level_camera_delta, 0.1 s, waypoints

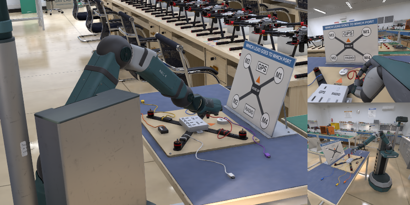R 168 611 1757, -5 68 73, 100 -2 9, 3, tips 18 33 107, 18 57 108, 6 45 62. Base. Camera 705, -2 30 95, 100 6 0

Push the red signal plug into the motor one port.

R503498531500497499497t501510494i503486492m500500500 B500500500
